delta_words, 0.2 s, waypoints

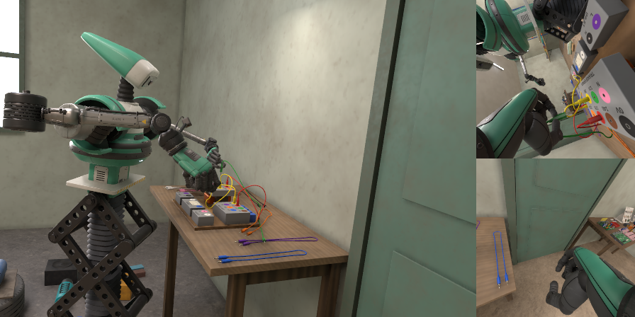R -76 276 1046, 11 96 27, 92 1 -40, 10, tips 17 29 106, 18 65 108, 7 44 74, -10 40 66, -21 39 59. L -42 348 1817, 74 37 -56, 58 6 81, 0, tips 17 -36 106, 18 -56 109, 7 -45 63, -10 -43 56, -22 -42 51. Base. Camera 545, 2 16 99, 100 -9 0

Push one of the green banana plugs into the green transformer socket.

R down 1 open 1t500500500i500501500m500500499r500500500l500500500 L left 9 down 22 near 2 tipaway 1 cw 2 tipright 1 open 1t504475483i506524480m500501500r500501500l500500500 B500500499
